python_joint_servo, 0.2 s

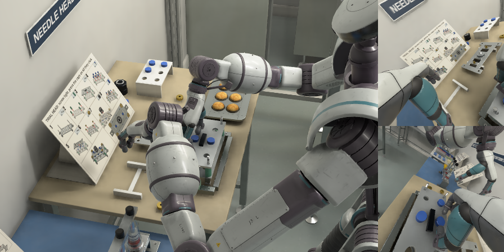R joints 37 39 -30 112 73 -82 -39, 557 -135 103, 2 0 -100, 15 99 0, 21, tips 24 30 133, 25 87 135, 8 54 93. L joints 55 33 -50 114 33 -85 41, 656 52 164, 0 0 -100, -96 27 0, 119, tips 22 14 152, 30 -130 153, 6 -130 155. Torso joints 554. Base. Camera 41 1201 1349, 28 -72 -64, -94 -35 -3
right.servo_j([0.642, 0.681, -0.519, 1.955, 1.276, -1.427, -0.687])
right.gripper.move(0.021)
right.move_thumb(0.024, 0.030, 0.133)
right.move_index(0.025, 0.087, 0.135)
right.move_middle(0.008, 0.054, 0.093)
left.servo_j([0.952, 0.584, -0.872, 1.998, 0.572, -1.483, 0.716])
left.gripper.move(0.119)
left.move_thumb(0.022, 0.014, 0.152)
left.move_index(0.030, -0.130, 0.153)
left.move_middle(0.006, -0.130, 0.155)
torso.move(0.554)
base.move(0.000, 0.000, 0.000)

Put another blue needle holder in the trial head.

right.servo_j([0.660, 0.686, -0.511, 1.964, 1.288, -1.444, -0.668])
right.move_thumb(0.024, 0.029, 0.133)
left.move_index(0.030, -0.130, 0.154)
left.move_middle(0.006, -0.131, 0.155)
